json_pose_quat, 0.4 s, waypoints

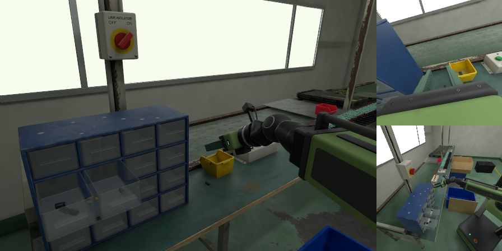R 434 -648 168, 63 -60 -49, -69 -72 0, 43. Camera 401 89 493, 16 -93 -33, -99 -17 0
{"arm": {"position": [0.434, -0.648, 0.168], "rotation": [0.186, 0.801, -0.325, 0.467], "gripper": 0.043}}

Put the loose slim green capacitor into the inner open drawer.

{"arm": {"position": [0.434, -0.648, 0.061], "rotation": [0.187, 0.800, -0.325, 0.468]}}
